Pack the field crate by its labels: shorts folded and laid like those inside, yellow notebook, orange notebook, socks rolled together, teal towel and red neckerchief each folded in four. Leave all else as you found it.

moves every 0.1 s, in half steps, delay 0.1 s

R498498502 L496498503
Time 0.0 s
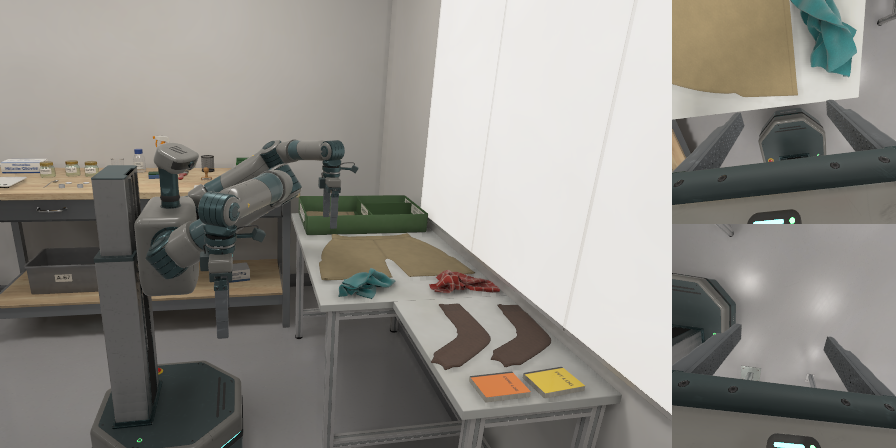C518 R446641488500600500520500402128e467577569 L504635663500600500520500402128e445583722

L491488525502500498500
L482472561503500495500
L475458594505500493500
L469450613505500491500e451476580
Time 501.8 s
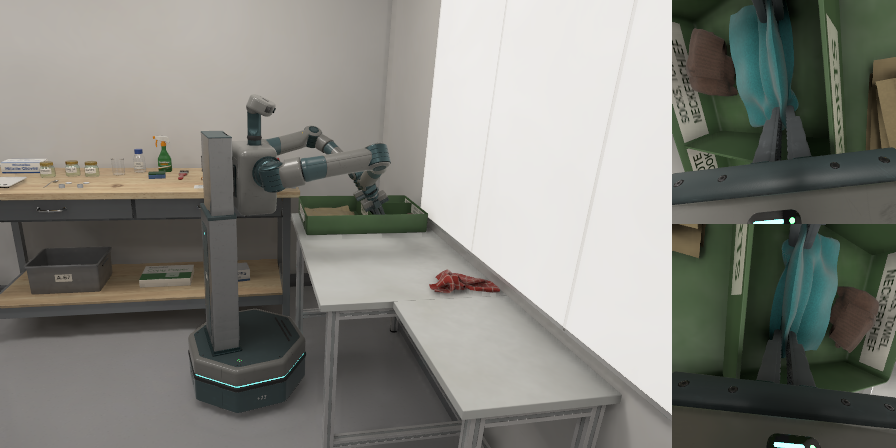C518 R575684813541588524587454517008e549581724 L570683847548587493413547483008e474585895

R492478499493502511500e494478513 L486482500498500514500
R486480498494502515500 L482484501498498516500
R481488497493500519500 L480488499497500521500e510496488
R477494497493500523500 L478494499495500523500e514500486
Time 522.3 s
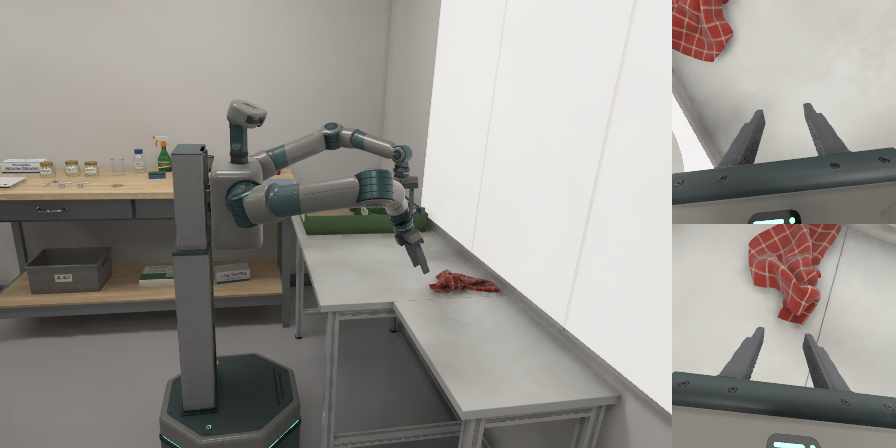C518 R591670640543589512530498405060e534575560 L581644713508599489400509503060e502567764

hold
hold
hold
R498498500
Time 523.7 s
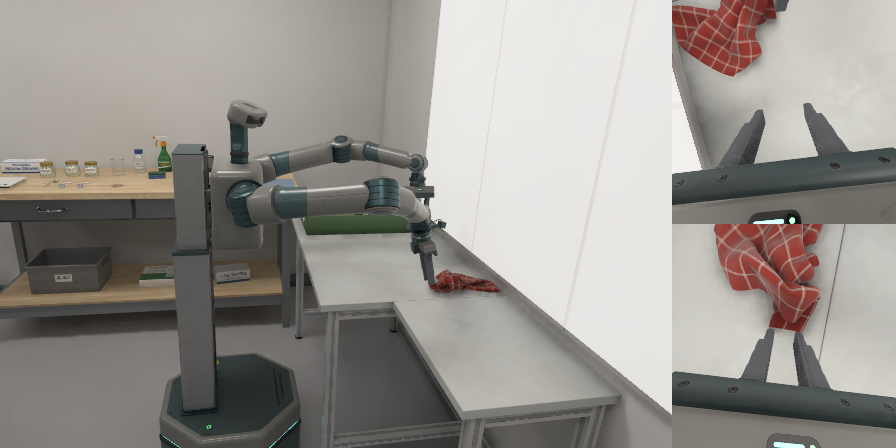C518 R600683641522597504520500402030e540584573 L596651698505597477401501484060e514580746

hold
hold
hold
hold
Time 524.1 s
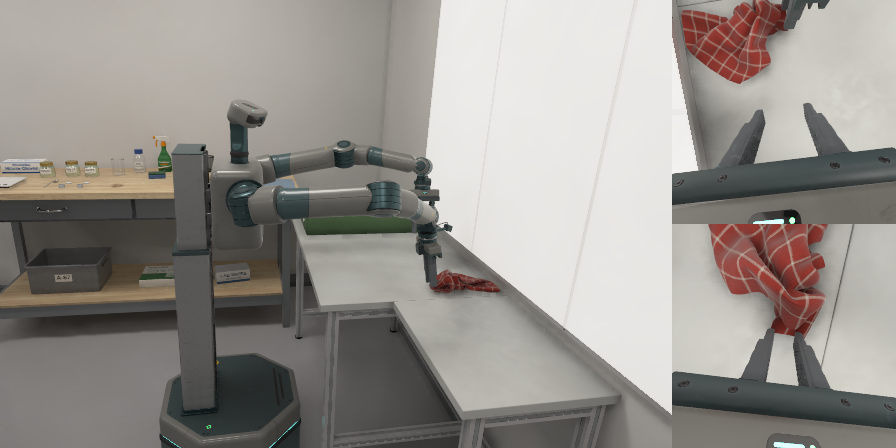C518 R601685642517599503520500402030e542586577 L599653694505597475402500480060e516582742

hold
hold
R498498500 L498498502
L498498502
hold
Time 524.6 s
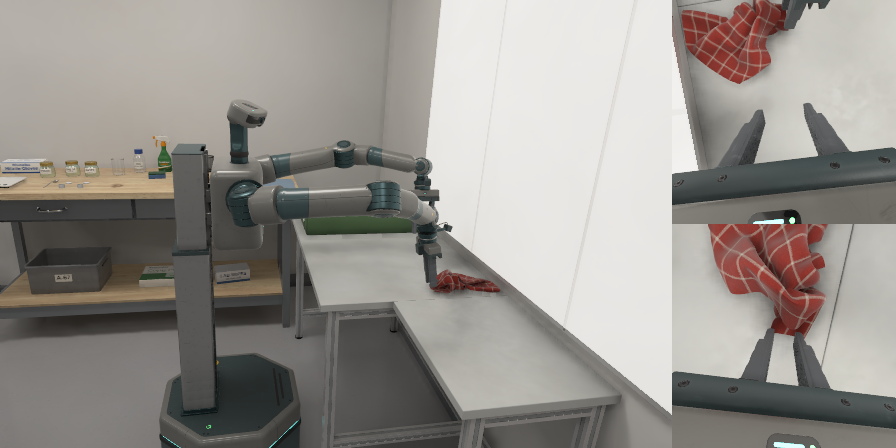C518 R601685642517598503520500402030e542586577 L599653695505597475402500480060e515582742

hold
hold
R502508502 L496498501
R508520503
R510528503
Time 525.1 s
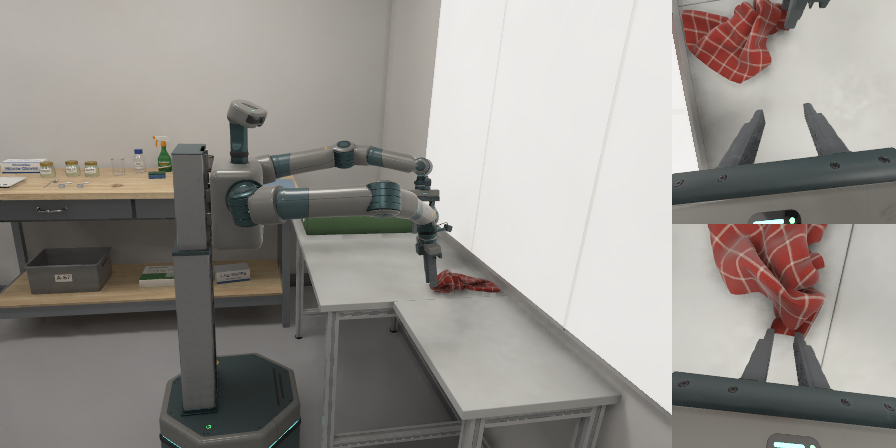C518 R601686642517598503520500402030e542587577 L600653695505597475402500480060e516583742

R510526503
hold
R500506502
hold
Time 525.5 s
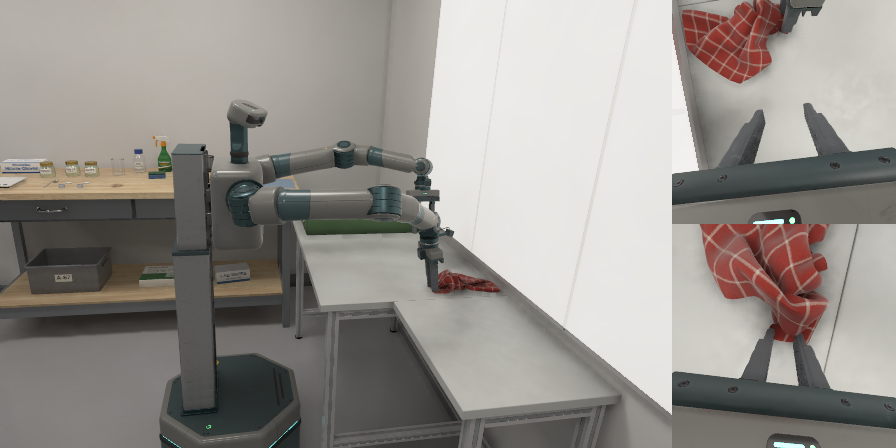C518 R603690642517599503520500402030e542590578 L600653695505597475402500480060e516583742

hold
hold
R500504502
R502506502500498500492
hold
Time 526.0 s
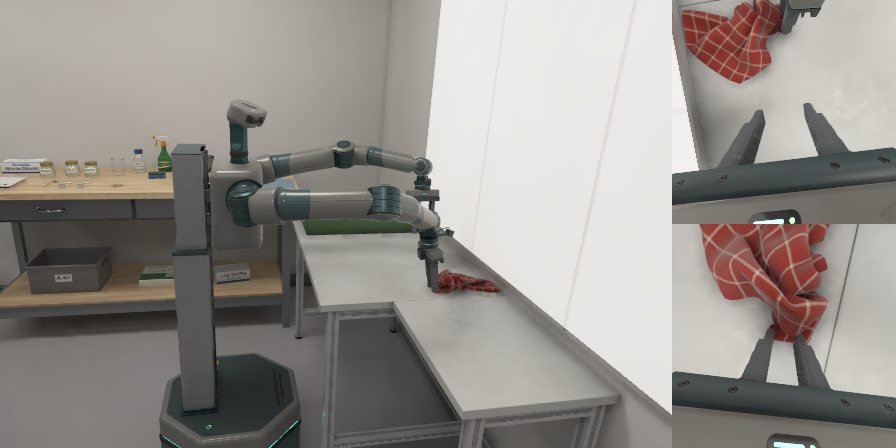C518 R604690642517598503520500402030e543590579 L600653695505597475402500480060e516583742

R500506502
hold
hold
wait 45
R498506500502500500490
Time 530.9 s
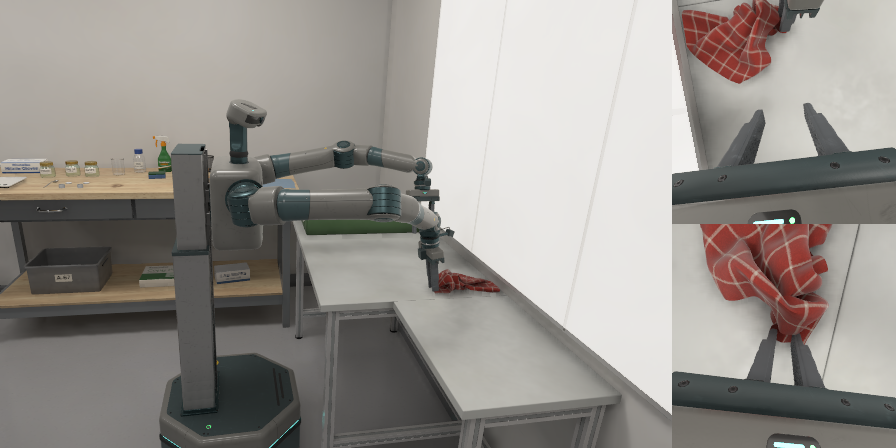C518 R604690643517598503520499402022e543591579 L599653695505597475402500480060e516583741

hold
hold
hold
R496506501500500500494
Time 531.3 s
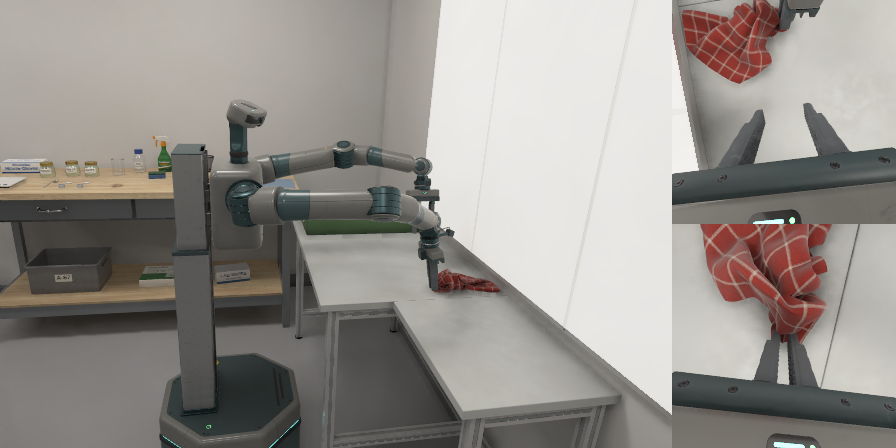C518 R604690643517598503520500402012e543591579 L599653695505597475402500480060e516583741

R496506501500500500494
R496506501500500502495
hold
hold
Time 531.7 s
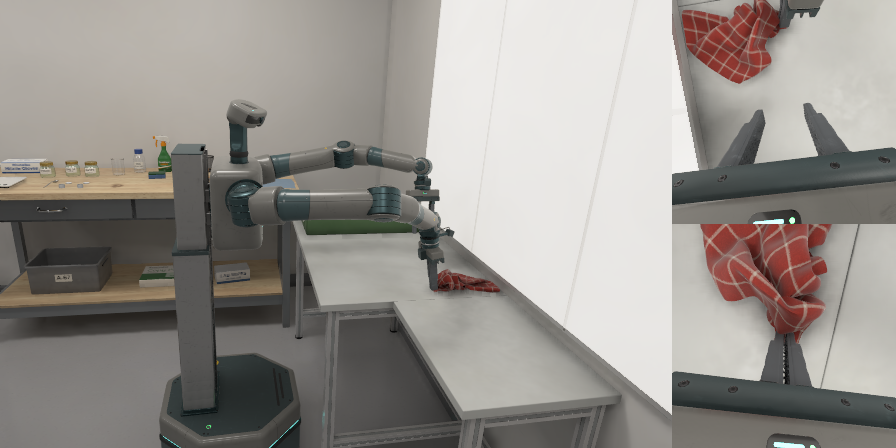C518 R604690643517598503520500402002e543591579 L600653695505597475402500480060e516583741

R496506501500500500500
hold
hold
hold
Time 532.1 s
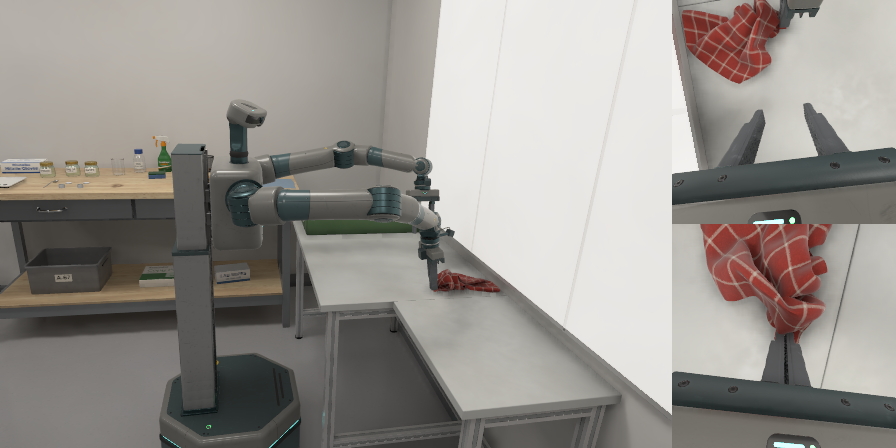C518 R604690643517598503520500402002e543591579 L600653695505597475402500480060e516583742

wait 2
R479484493498490500500
R462462485498480500500e490468473
R455446478498470498500e483460454
R458440474500464498500e480464446
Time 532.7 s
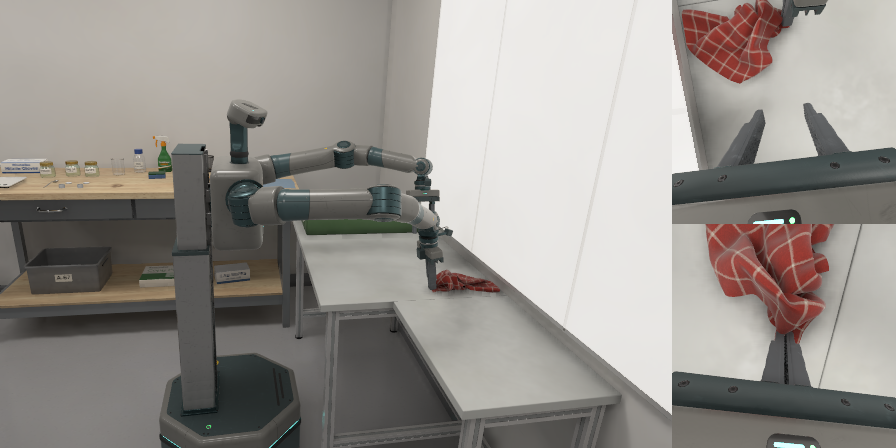C518 R602689642517598503525499403002e542589577 L600653695505597475402500480060e516583742

R464444473499460496500e480476444
R470448472501458496500e480482444
R472450474501456496500e478482445
R472448474502456498500
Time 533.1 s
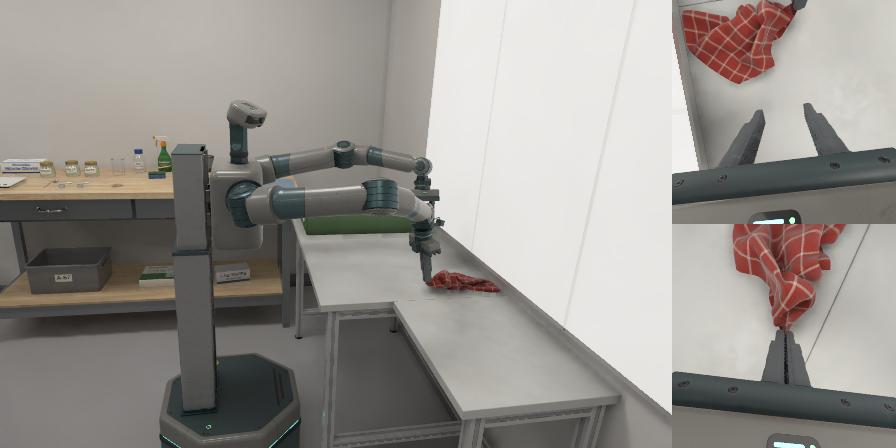C518 R596679637518598507545498411002e538583567 L600653695505597475402500480060e516583742

R470448474502456498500
R470448474501458496500
R470450472501458496500
R470450472501458496500
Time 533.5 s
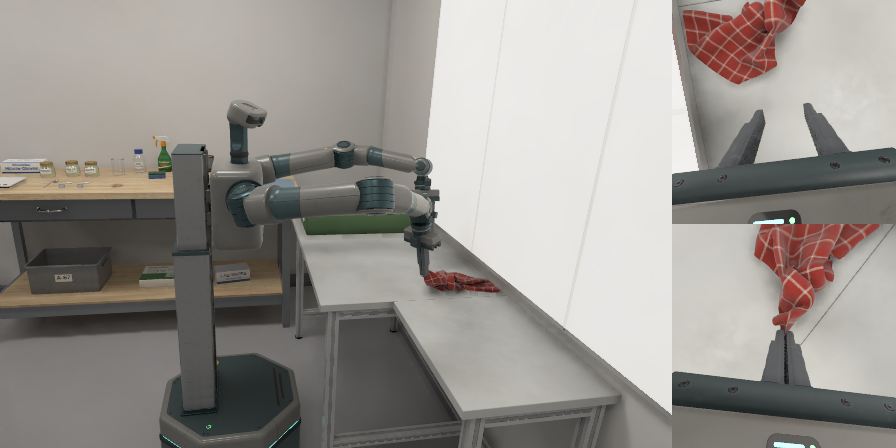C518 R591670632518597514568498427002e532579554 L600653695505597475402500480060e516583742

R470448472501456496500
R470448474501456496500
R472448474499456496500e474490461
R472452476500460498500e477490467
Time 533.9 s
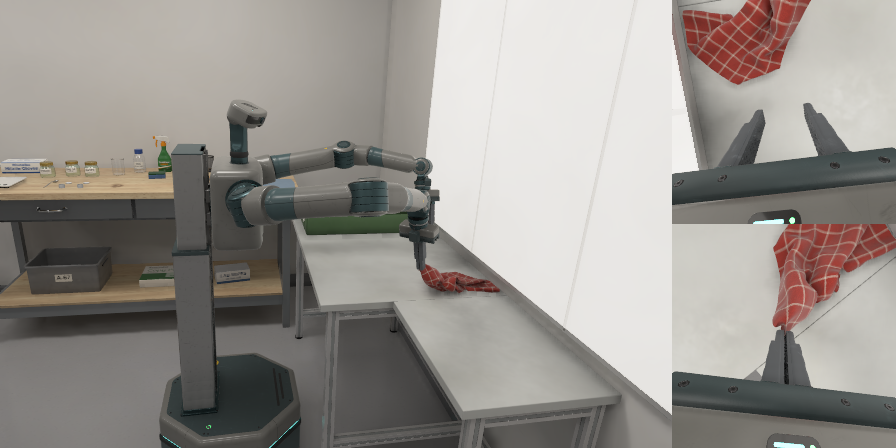C518 R587663628517597519582497443002e528578547 L600653694505597475402500480060e516583742

R479464483500472498500
hold
R494492499500494500500
hold
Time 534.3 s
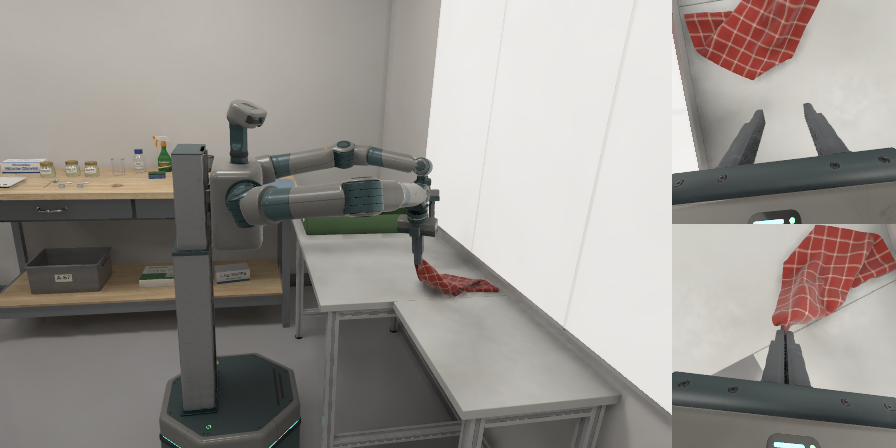C518 R583657625515597522591495459002e524577542 L600653694505597475402500480060e516583742

hold
hold
hold
hold
R492478497500494500500 L484506504492504499500
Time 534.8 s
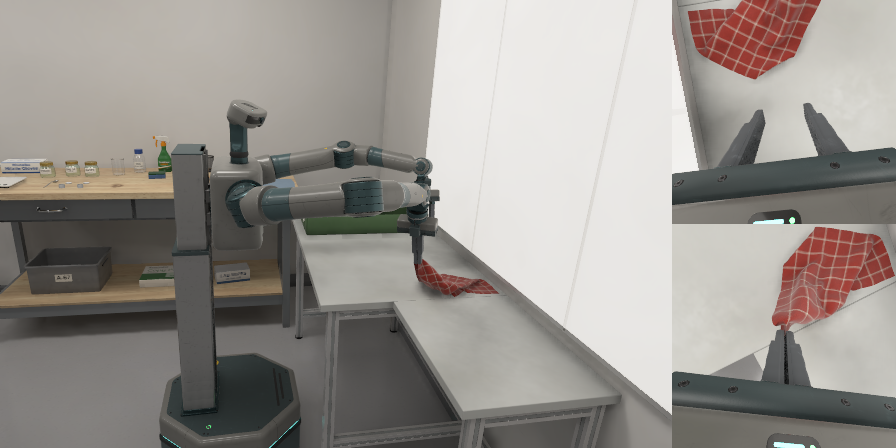C518 R583657625514597522591496460002e524577542 L600653694505597475402500480060e516583742

R483456496498488502500 L472514504486508498500
R479438495498484502500 L463520507479512497500
R475434497496482503500 L461520508477512497500
R477434495498482502500 L461520508475512497500
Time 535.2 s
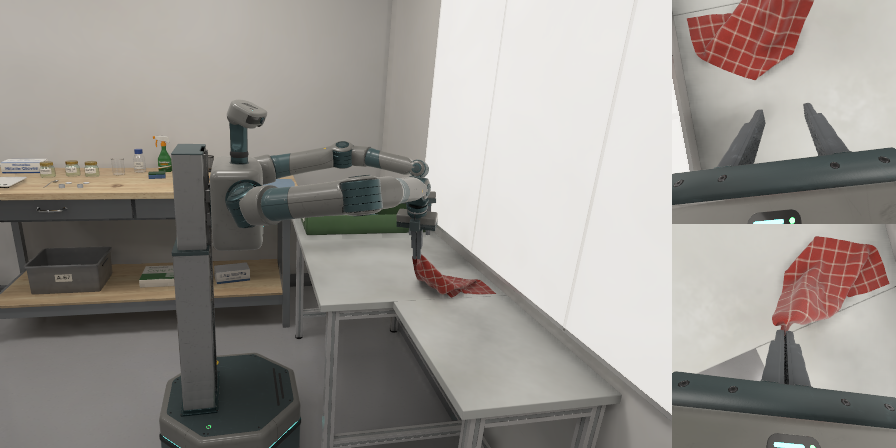C518 R581650624512597522594496466002e523575541 L596655695505594467401500484060e514584749

R477434495498482502500e492476501 L460522506476512499500
R477434493498482502500e492474503 L460522506476514499500
R477432493496482503500e493472505 L460520506475514497500
R477434495496482503500e495476507 L461520508475514497500
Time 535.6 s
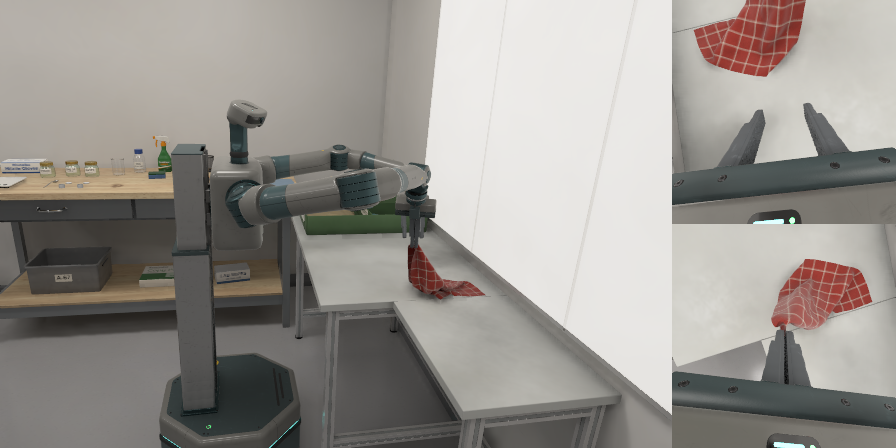C518 R578640623509597522597497475002e521571540 L590659696502589454400498492060e511590760

R477434495499482504500e495478507 L461522508475512497500
R477434495499482504500 L461522508476512499500
R477432495499482504500 L461522508476512499500
R477434495496482503500 L463520507476512499500e483548535
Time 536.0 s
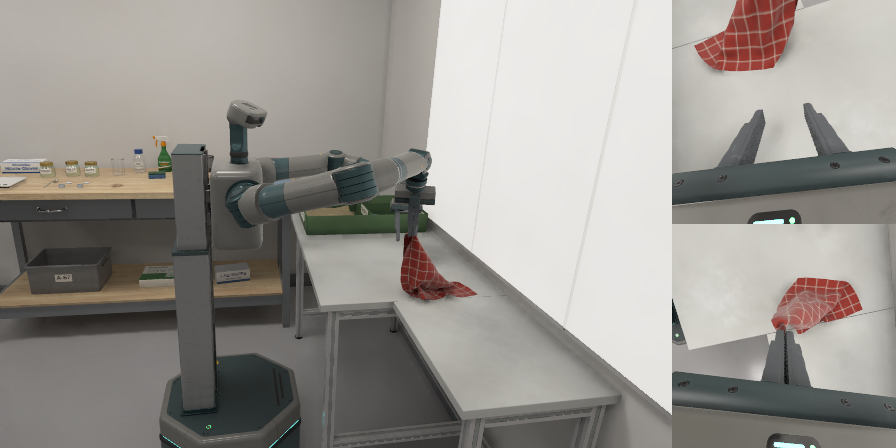C518 R574629622504597522599499485002e519567540 L584663697500582443400499499060e507597770

R477436495496484503500 L462520505477512497500
R481454497 L472514504484510498500
hold
R494492499500498500500
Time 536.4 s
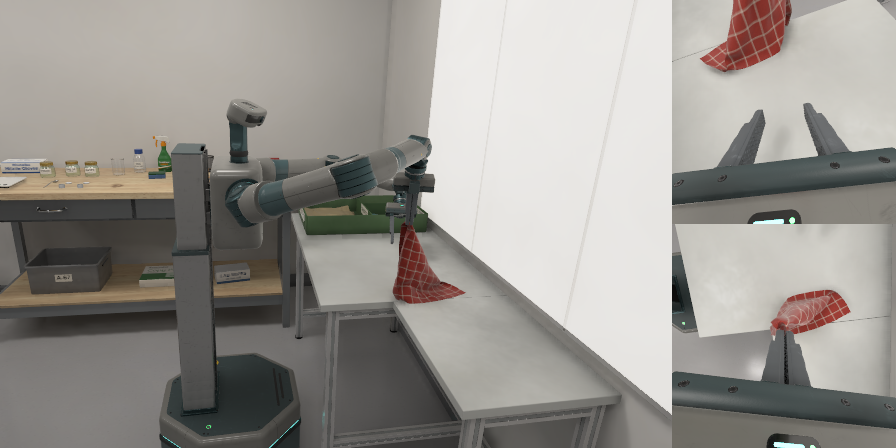C518 R571620621501598521600500493002e518563540 L579667698496575434400500505060e503604776

hold
hold
hold
R498496502
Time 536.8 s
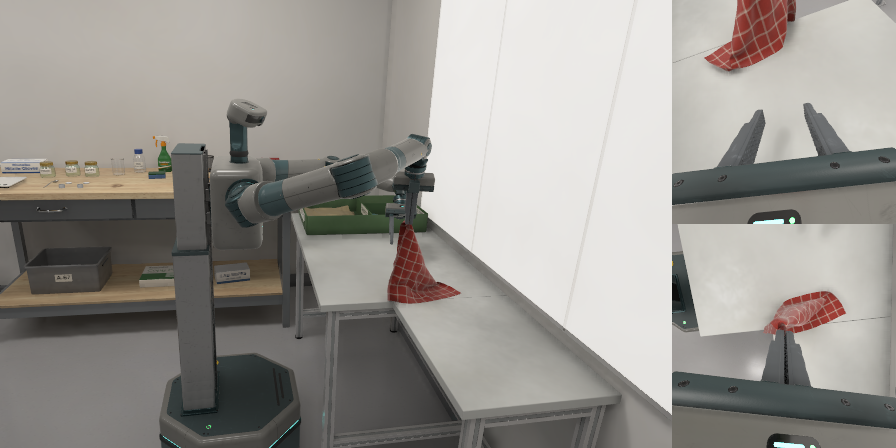C518 R571619621501598521600500494002e518563540 L578667698496574433400500506060e503605776

hold
hold
hold
hold
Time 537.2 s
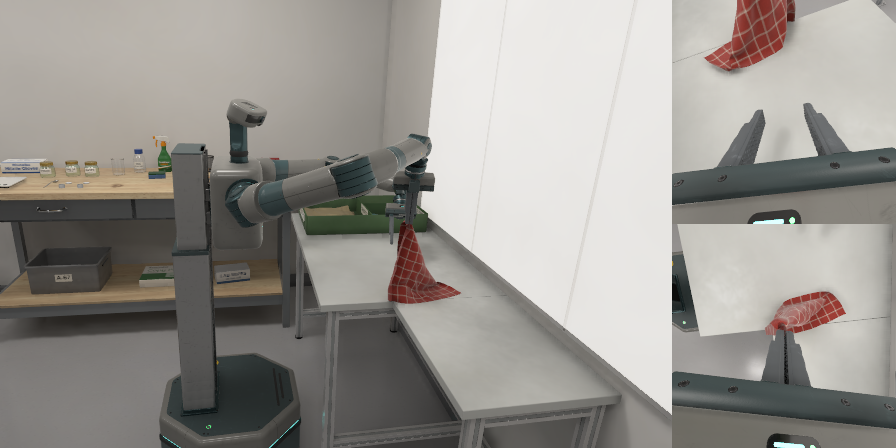C518 R571619621501598521600500494002e518563540 L578667698496574433400500506060e503605776

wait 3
R495474509506496501500 L487482508496496501500
R494450517510494501500 L478464515492494499500
R491430523514492500500 L471450524490492499500
R488424528514492500500e498484512 L467448527488492500500
R490422528516490500500e498482514 L467448527488492500500e462490546
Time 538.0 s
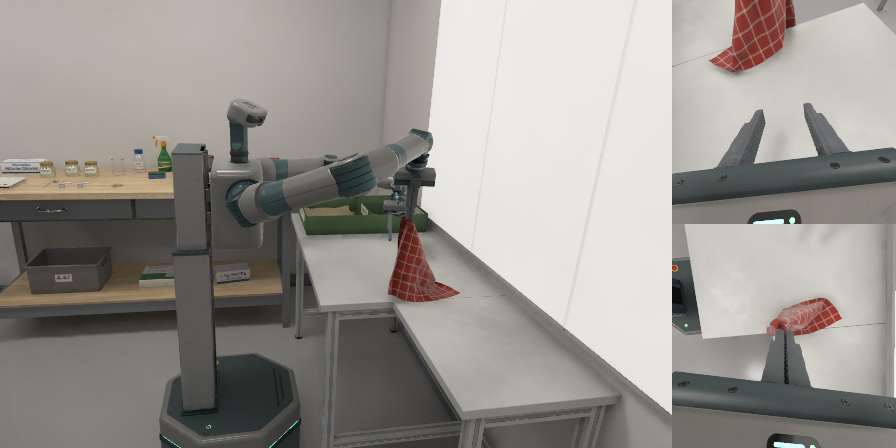C518 R571612624501597526600500497002e517561541 L576661700498572430400500503060e498604783

R492424527516490500500 L467448525488492500500e464492543
R494422527516492500500 L467446523488492500500e461488542
R492422527516492500500 L467446523488492500500e459494542
R490424528516492500500 L467448525488492500500e459494540
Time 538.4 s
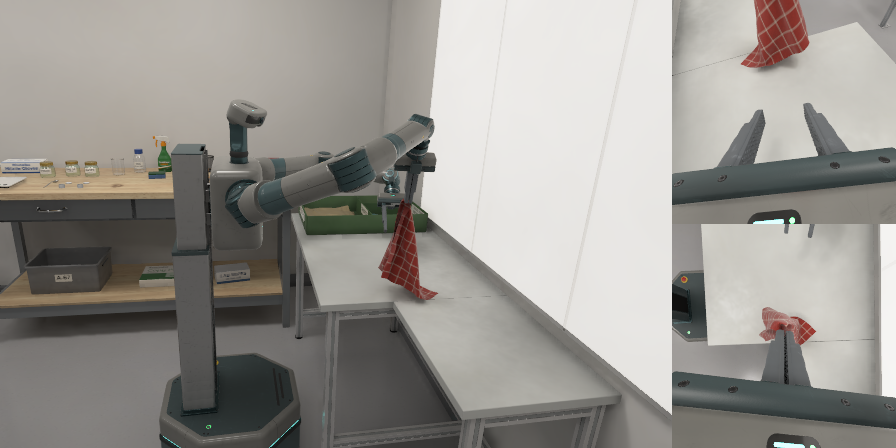C518 R570601628499594534600500502002e517559542 L571654704502567426400501498060e492602789

R490424528516492500500 L469448525486492500500e459494538
R489432536516492502500 L473460520486494500500e466502531
R488440542514492502500 L476470514486494500500
R487446548514492502500 L479478509486494498500
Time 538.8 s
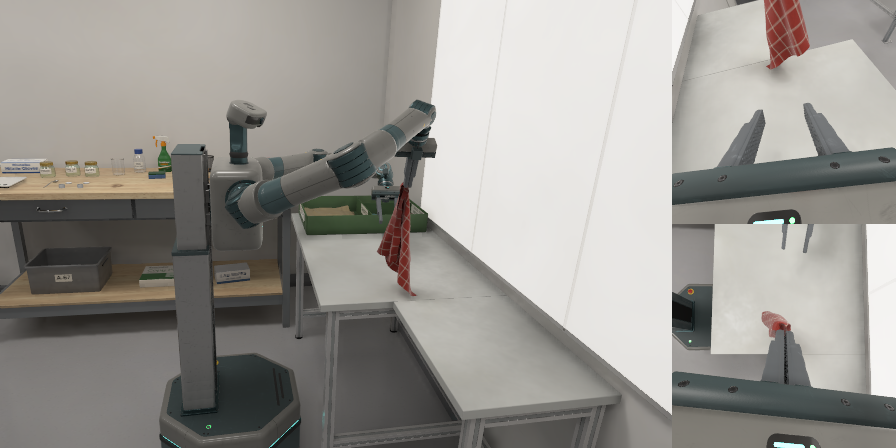C518 R569588632497591542600500506002e517556544 L566646708505562422400500494060e485600797

R487450550514494502500 L481482509484494498500
R487450550516494502500 L479484509484494498500
R485450553516494502500 L481482507484494498500
R485450553516494502500 L481484507486494498500
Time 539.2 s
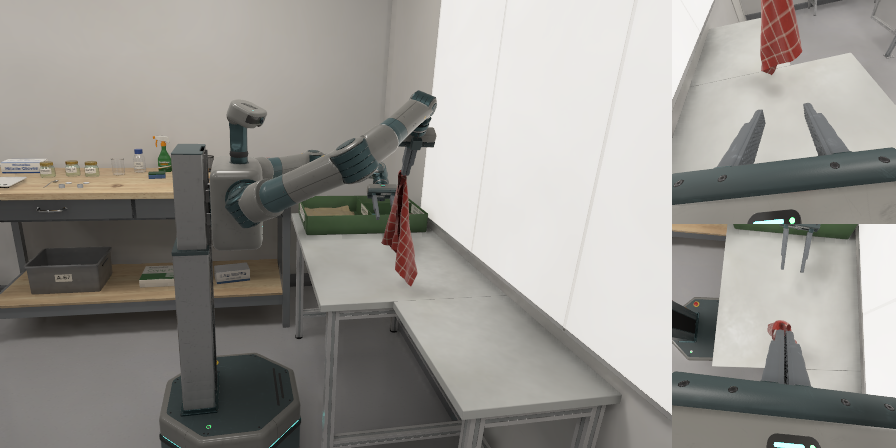C518 R567580640495587549600501510002e518554549 L563643710509555417401500490060e480603801

R485450551516494502500e510488531 L481484507486496498500
R485450551516494502500 L481482507485494496500e472536518
R487448550514494502500 L481482507483494496500e474544516
R487448550514494502500 L481482507484494498500e470544516
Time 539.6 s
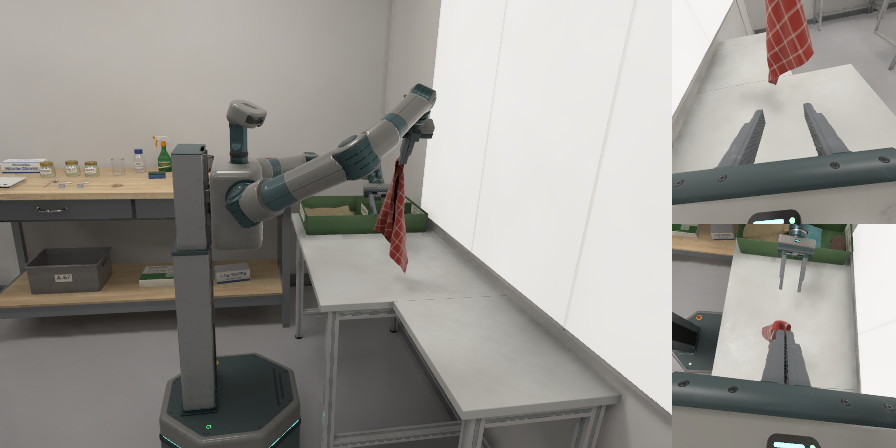C518 R565572649492582557599501513002e520552553 L561641711512548413401501487060e475607805

R485448553514494502500 L481484509484494498500e474538514
R485452551516494502500 L481484507486494498500e472536514
R485450551516494502500 L481482507486494498500e473538512
R487450548516494502500 L481482507486494498500e475540510
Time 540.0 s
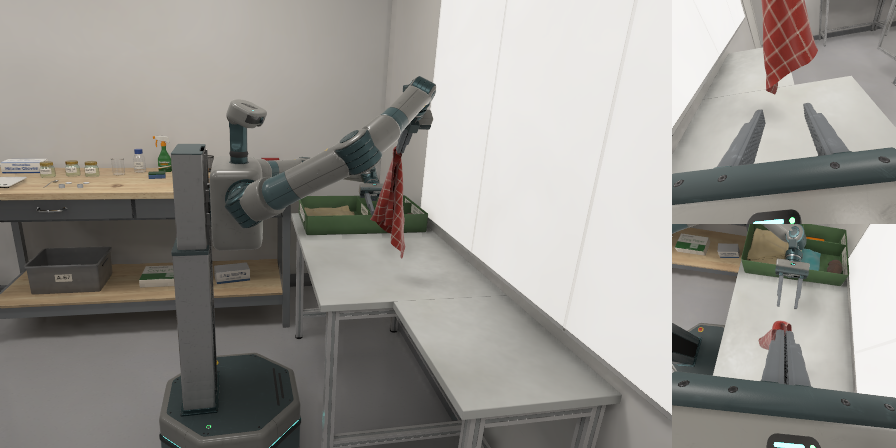C518 R564564658489577563599500517002e521550558 L558638712516539409401500483060e469613808

R486452546516494502500 L481484507486496498500
R489466534 L487488506490496497500
R494480517506498501500
R497492505 L496496499
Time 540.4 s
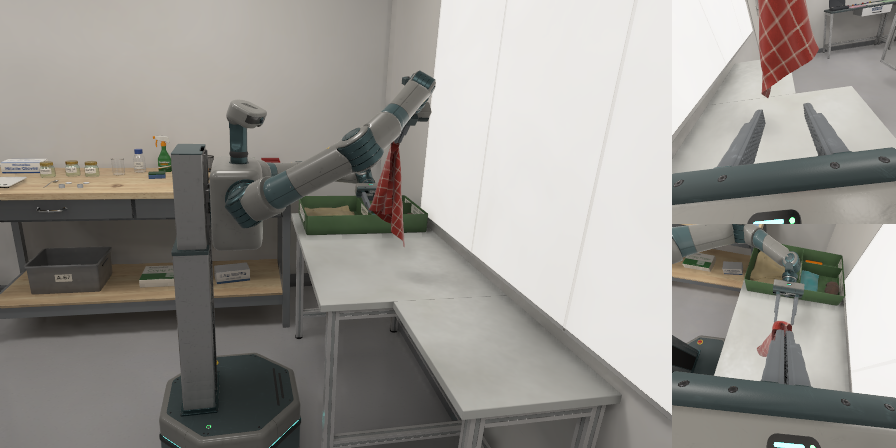C518 R562556666486572569598500520002e523549563 L555636714519532407402500480060e464618810

hold
hold
hold
hold
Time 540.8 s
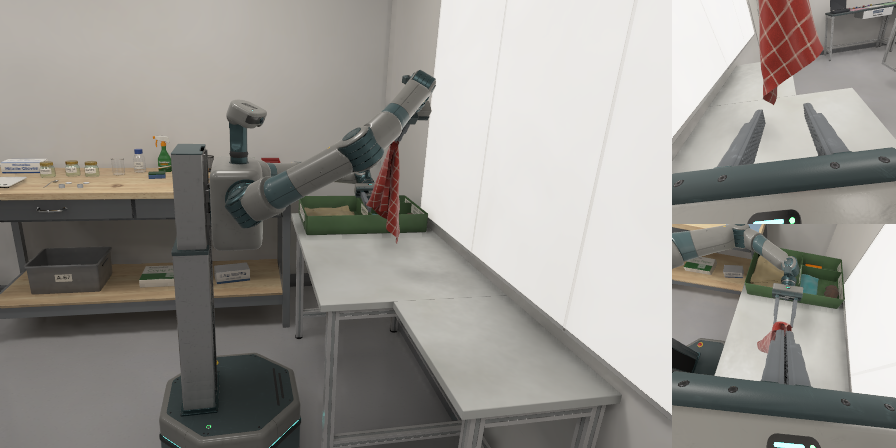C518 R562555667486571569598500520002e523549563 L555635714520531407402500480060e463619811

hold
R495498497 L497498496
hold
hold
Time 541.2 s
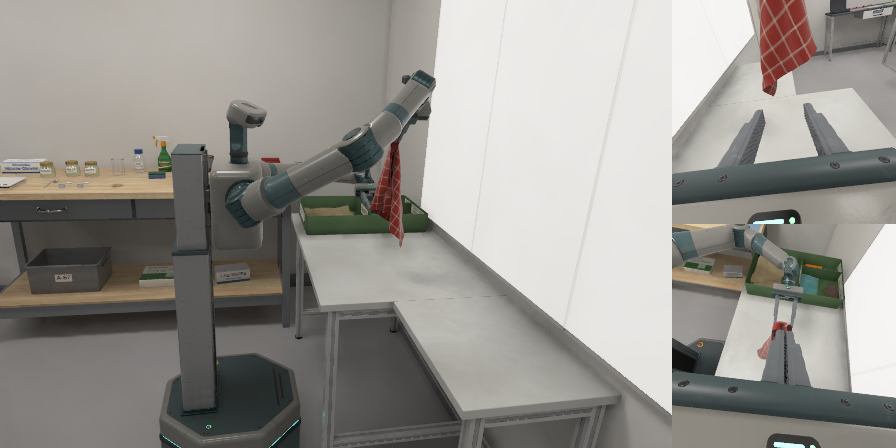C518 R562555667486571569598500520002e523549563 L555635714520531407402500480060e463619811

hold
hold
hold
hold
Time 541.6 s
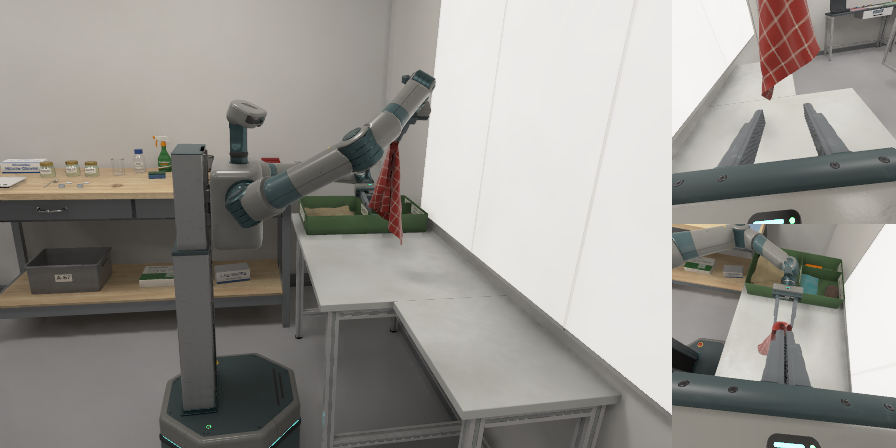C518 R562555666486571569598500520002e523549563 L555635714519531407402500480060e463619811

hold
hold
hold
hold
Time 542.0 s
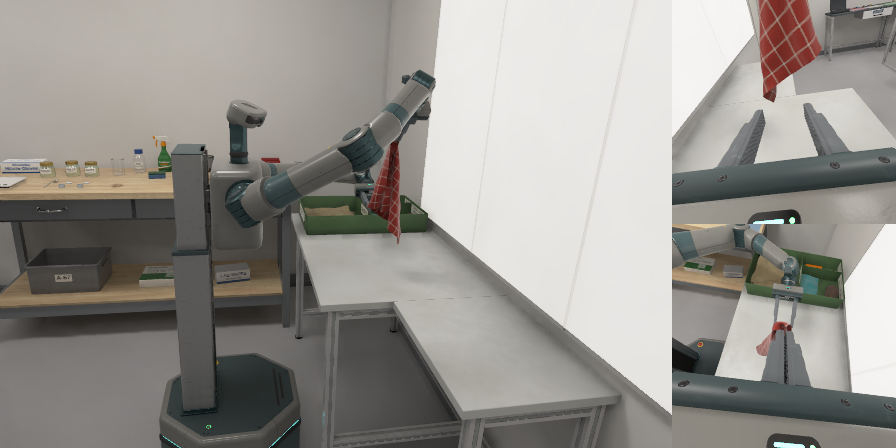C518 R562555666486571569598500520002e523549563 L555635714519531407402500480060e464619811

hold
hold
hold
hold
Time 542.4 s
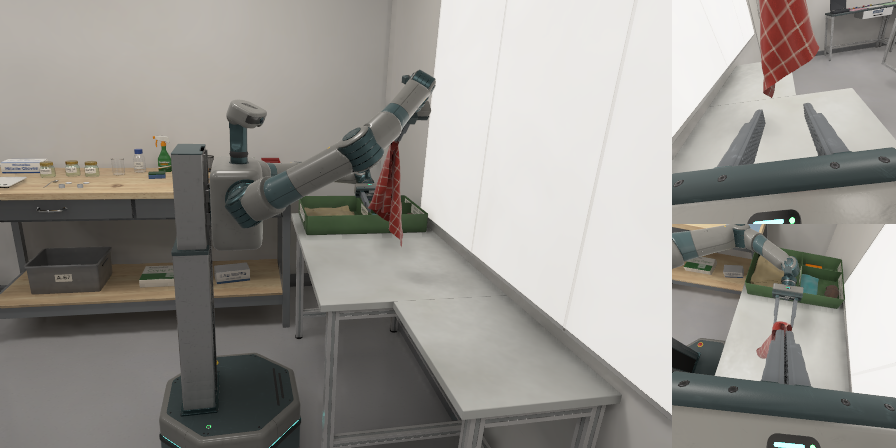C518 R562555666486571569598500520002e523549563 L555635714519531407402500480060e464619811

hold
hold
hold
hold
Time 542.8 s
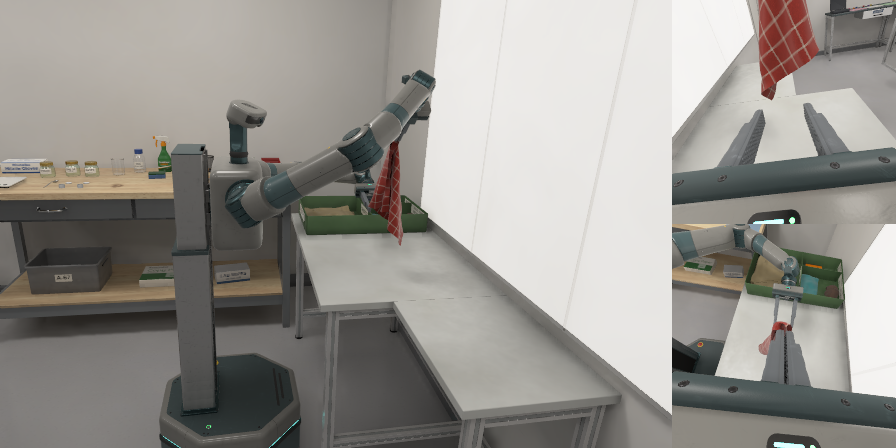C518 R562555666486571569598500520002e523549563 L555635714519531407402500480060e464619811

hold
hold
hold
hold
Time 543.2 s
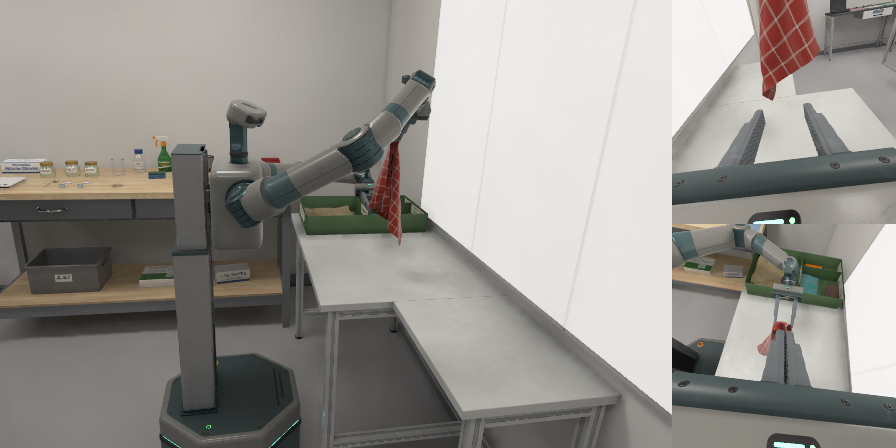C518 R562555666486571569598500520002e523549563 L555635714519531407402500480060e463619811

hold
hold
hold
hold
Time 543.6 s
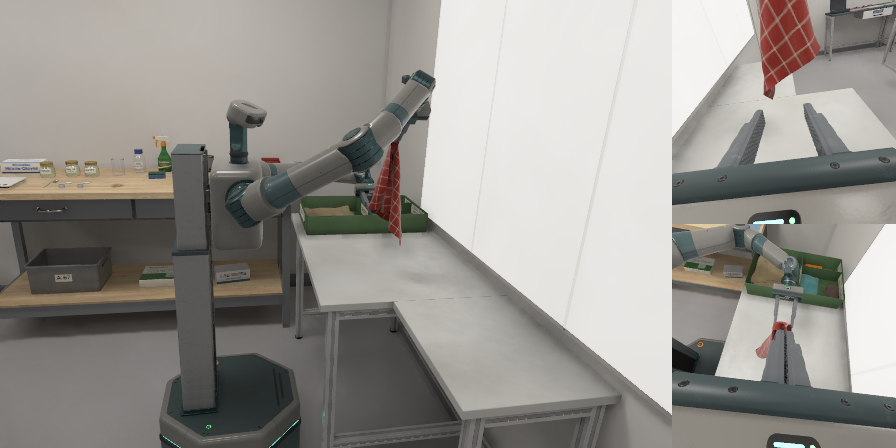C518 R562555666486571569598500520002e523549563 L555635714519531407402500480060e463619811

hold
hold
hold
hold
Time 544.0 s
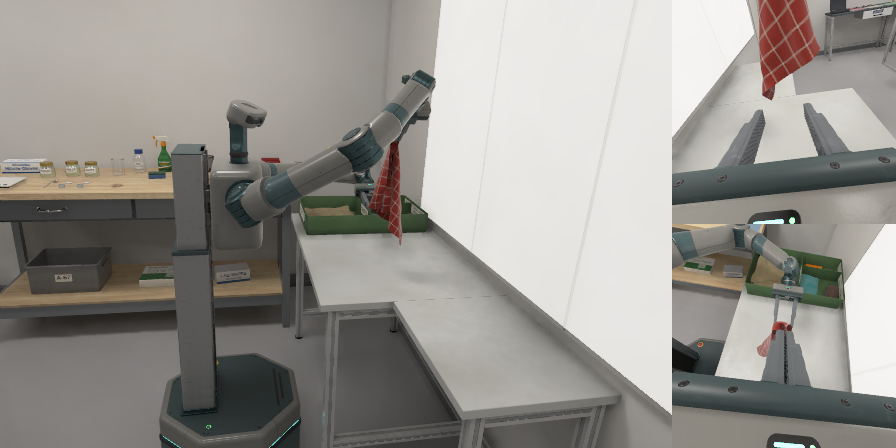C518 R562555666486571569598500520002e523549563 L555635714519531407402500480060e463619811

hold
hold
hold
hold
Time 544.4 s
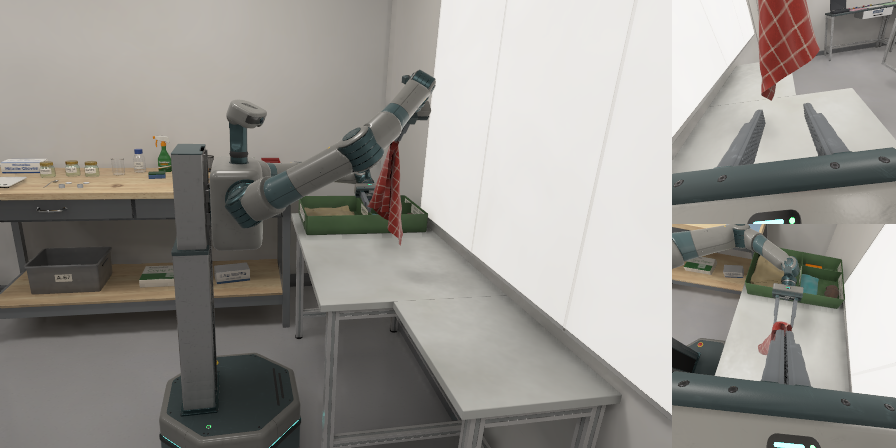C518 R562555666486571569598500520002e523549563 L555635714519531407402500480060e463619811

hold
hold
hold
hold
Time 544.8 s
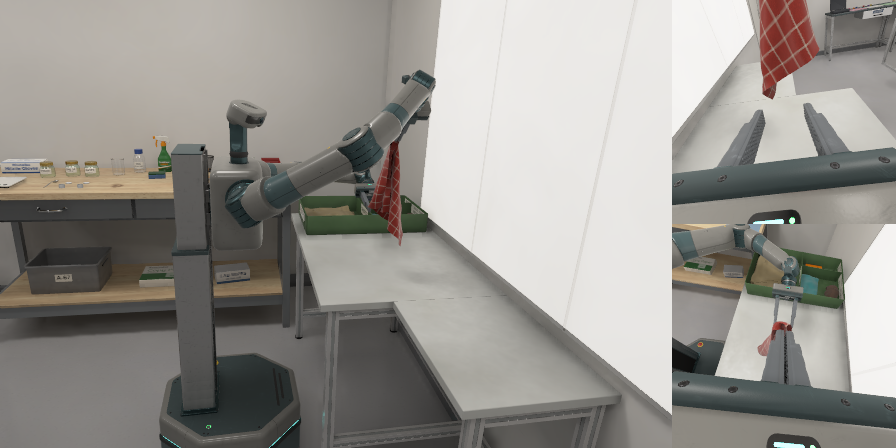C518 R562555666486571569598500520002e523549563 L555635714519531407402500480060e463619811

hold
hold
hold
hold
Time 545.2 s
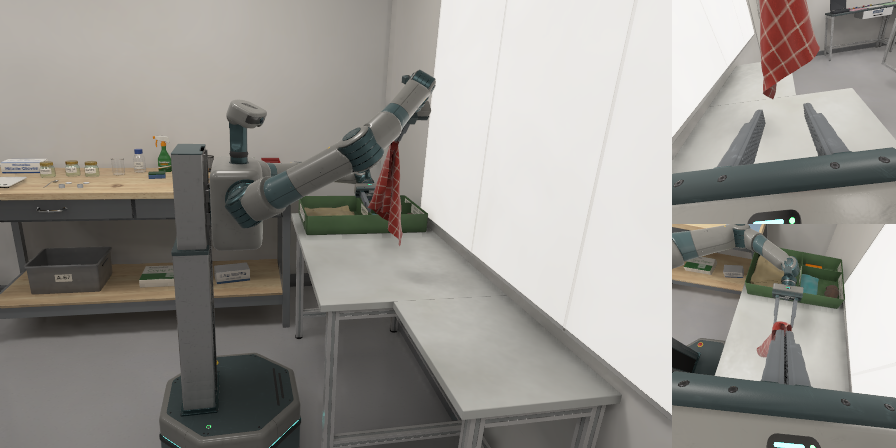C518 R562555666486571569598500520002e523549563 L555635714519531407402500480060e463619811

hold
hold
hold
hold
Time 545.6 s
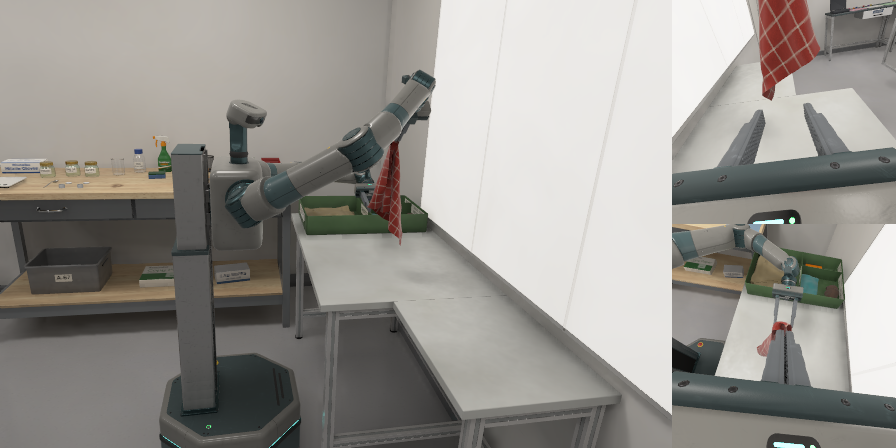C518 R562555666486571569598500520002e523549563 L555635714519531407402500480060e463619811

hold
hold
R498498498495510509500
R497498496490520518500
R497498496486528526500
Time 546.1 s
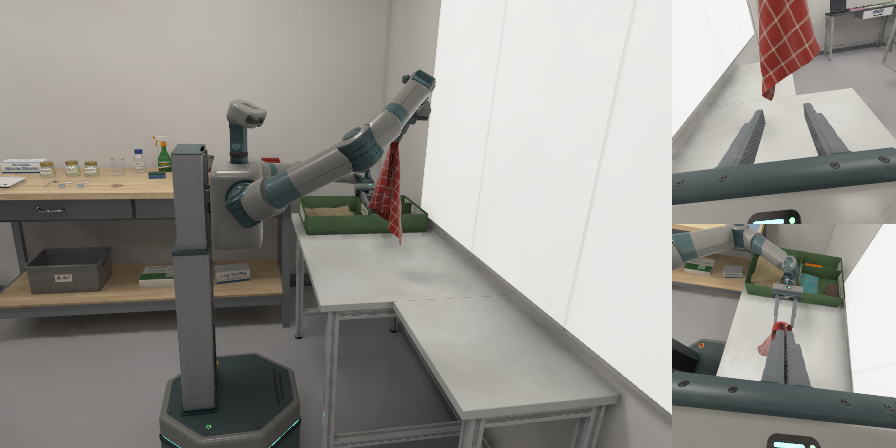C518 R562555666486571569598503517002e523549563 L555635713519531407402500480060e463619811

R497498496484532529500e503492522
R497498496484534529500
R497498496486534526500
R497498496486534526500
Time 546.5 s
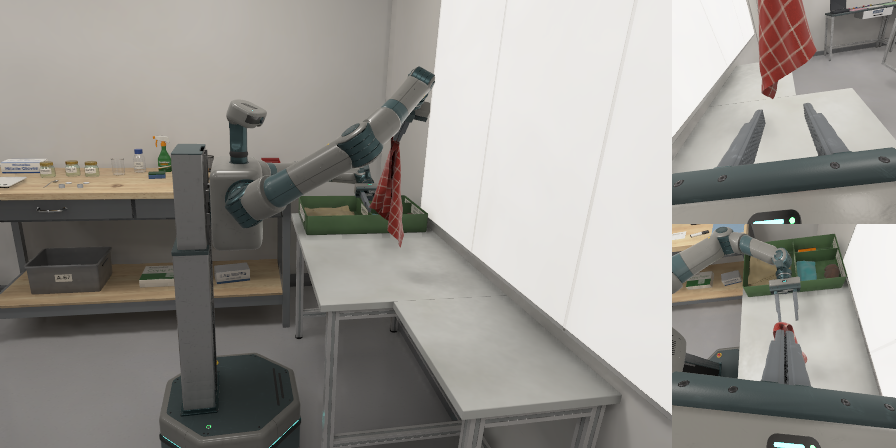C518 R562555666486575565598519498002e522547566 L555635714519531407402500480060e463619811

R497498496486534526500
R497498496486536526500
R499498496485536524500
R497498496485536524500
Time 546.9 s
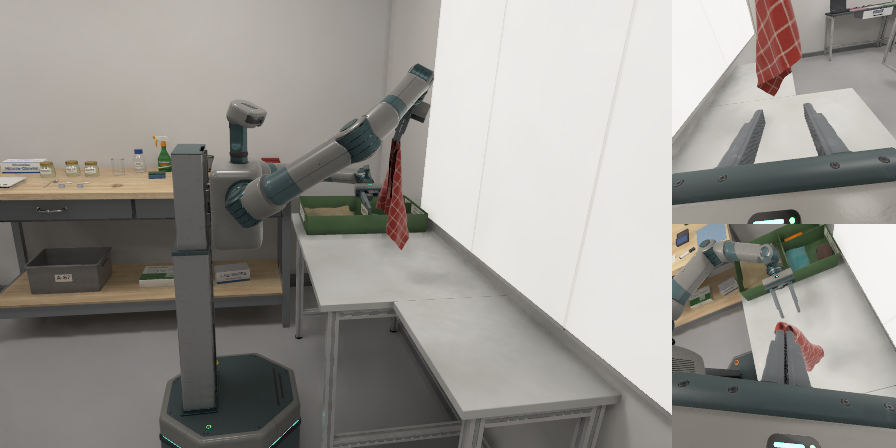C518 R562555666487578561592533477002e521544568 L555635714519531407402500480060e463619811

R497498496485536524500
R497498496487536524500e503496520
R497498496487536524500
R499500496489536524500
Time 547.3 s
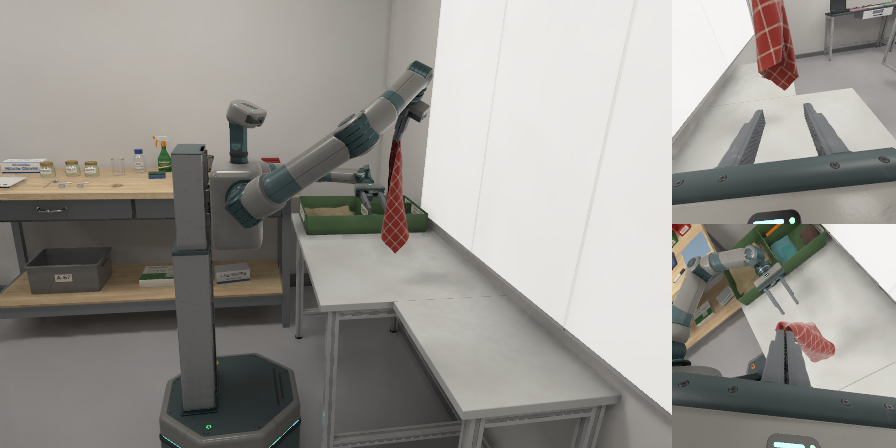C518 R562555666488581557579542456002e520541570 L555635714519531407402500480060e464619811

R499500496489538524500
R497498496489538524500
R495498497489538524500
R497498496489538524500
